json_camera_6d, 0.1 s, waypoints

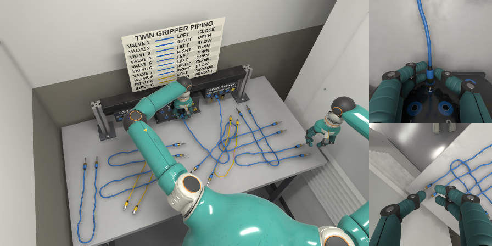R 545 82 1083, 0 59 81, -93 -29 21, 15, tips 0 -17 146, 12 15 146, -12 15 146. L -10 -37 1347, -2 57 82, -96 21 -18, 12, tips 0 15 145, 12 -14 146, -12 -15 147. Base. Camera 1128, 2 -58 -82
{"right": {"position": [0.545, 0.082, 1.083], "rotation": [-0.363, 0.754, -0.547, -0.932, -0.293, 0.215], "gripper": 0.015, "thumb": [0.000, -0.017, 0.146], "index": [0.012, 0.015, 0.146], "middle": [-0.012, 0.015, 0.146]}, "left": {"position": [-0.010, -0.037, 1.347], "rotation": [0.276, 0.793, -0.543, -0.961, 0.214, -0.177], "gripper": 0.012, "thumb": [0.000, 0.015, 0.145], "index": [0.012, -0.014, 0.146], "middle": [-0.012, -0.015, 0.147]}, "base": [0.000, 0.000, 0.000]}

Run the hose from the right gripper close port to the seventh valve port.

{"right": {"position": [0.545, 0.082, 1.083], "rotation": [-0.361, 0.756, -0.546, -0.932, -0.298, 0.204], "gripper": 0.014, "thumb": [0.000, -0.017, 0.146], "index": [0.012, 0.015, 0.146], "middle": [-0.012, 0.015, 0.146]}, "left": {"position": [-0.006, -0.034, 1.336], "rotation": [0.280, 0.794, -0.539, -0.960, 0.217, -0.178], "gripper": 0.017, "thumb": [0.000, 0.018, 0.146], "index": [0.012, -0.016, 0.147], "middle": [-0.012, -0.017, 0.147]}, "base": [0.000, 0.000, 0.000]}
